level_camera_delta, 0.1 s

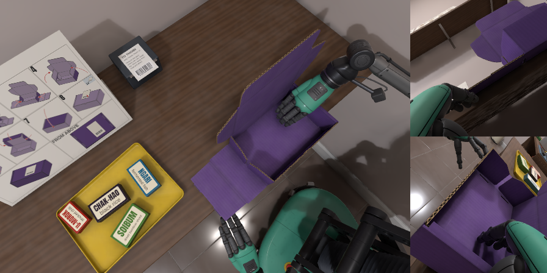R 263 670 291, -4 99 12, -77 4 -64, 91, tips 16 -5 124, 21 98 126, 4 103 125, -12 103 122, -28 101 104. L 62 760 -35, -39 42 82, 19 91 -38, 96, tips 15 12 123, 21 -106 124, 4 -106 125, -13 -107 121, -28 -105 102. Base. Camera 1449, -3 95 31, 100 3 0

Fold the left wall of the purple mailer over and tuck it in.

R502511500502500496497t500501500i502497501m500500500r500501500l500500500 L492502516502500501500t501500500i500500500m500501500r500500500l500501500 B500500500
